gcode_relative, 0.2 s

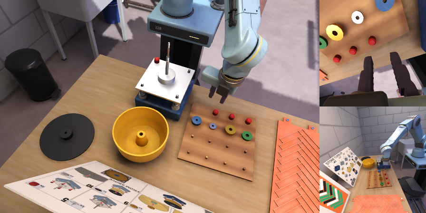R 570 318 92, 0 -1 -100, -22 -98 0, 27. Base. Camera 1016 275 605, -55 -19 -82, -37 93 3

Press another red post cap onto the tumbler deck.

G91 G1 X1.2 Y9.1 Z-28.4 A-0.1 B0.6 C0.1 S26.9
